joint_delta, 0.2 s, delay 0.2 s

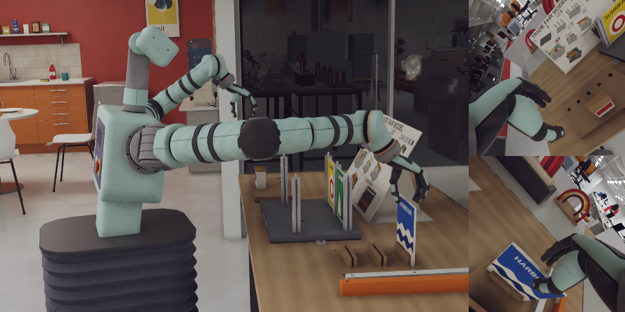R joints 85 82 -74 79 97 -67 56, 623 -447 1017, 0 0 -100, 97 -26 0, 31, tips 10 18 104, 17 61 105, 4 62 105. L joints 46 84 0 108 119 -108 56, 479 370 1132, 1 0 -100, -98 20 -1, 44, tips 10 -11 104, 17 -68 106, 3 -68 105. Torso joints 224. Base. Camera -163 -1654 1413, 28 94 -20, 96 -29 -3

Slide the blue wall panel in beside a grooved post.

R448487493508446565513501t500499500 L500500500500500500500499t500500500m500500500 B500500500
